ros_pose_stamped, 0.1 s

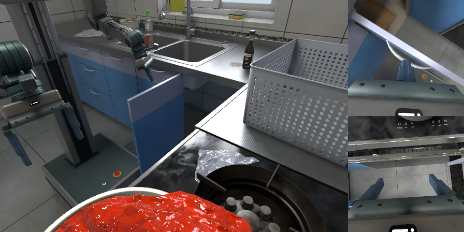R 550 -265 898, 43 -5 -90, 0 -100 5, 110. L 257 332 777, 31 14 -94, 44 -90 1, 0. Camera 1012 -362 1222, -55 62 -56, 76 64 -4
right_pose: {position: {x: 0.5497, y: -0.2653, z: 0.8980}, orientation: {x: 0.974, y: 0.005, z: 0.223, w: 0.025}}
right_gripper: {position: 0.1100}
left_pose: {position: {x: 0.2568, y: 0.3318, z: 0.7766}, orientation: {x: -0.959, y: -0.225, z: -0.168, w: 0.035}}
left_gripper: {position: 0.0000}

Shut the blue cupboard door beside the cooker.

right_pose: {position: {x: 0.5498, y: -0.2654, z: 0.8979}, orientation: {x: 0.975, y: 0.005, z: 0.223, w: 0.025}}
left_pose: {position: {x: 0.2279, y: 0.3334, z: 0.7299}, orientation: {x: -0.958, y: -0.255, z: -0.130, w: 0.033}}
